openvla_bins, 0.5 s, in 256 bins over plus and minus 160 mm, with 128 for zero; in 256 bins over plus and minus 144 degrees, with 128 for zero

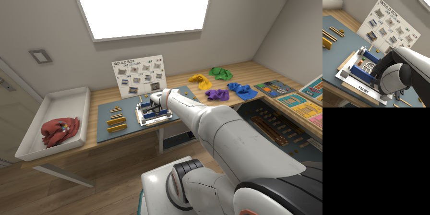R -34 28 740, -4 61 79, -33 -75 57, 0, tips 22 56 176, 33 78 178, 9 78 177, -15 61 79, -31 59 72. Base. Camera 669, 0 -68 -73

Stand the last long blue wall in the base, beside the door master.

128 134 136 128 128 128 0 128 128 128 128 128 128 128 128 128 128 128 128 128 128 128 128 128 128
